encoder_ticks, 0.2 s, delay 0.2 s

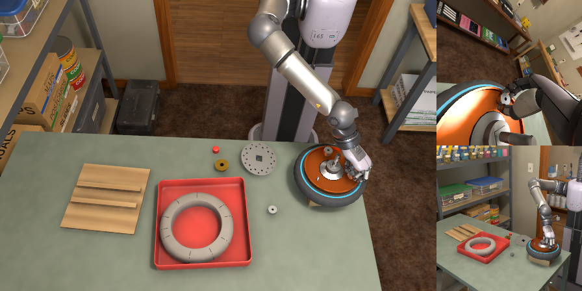R joints 109 18 56 79 -72 -32 9, 589 47 121, 0 -2 -100, 70 71 -1, 17, tips 11 25 104, 20 55 105, 5 54 104, -8 34 49. Torso joints 829. Base. Camera 1128 -301 984, -58 -3 -81, -5 100 0
3290,2252,2688,2944,1231,1681,2156,17,11,25,104,20,55,105,5,54,104,-8,34,49,829,0,0,2048

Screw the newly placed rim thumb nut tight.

3447,2032,2476,2992,1051,1595,3051,2,15,42,98,19,47,102,4,45,101,-8,35,47,831,0,0,2048
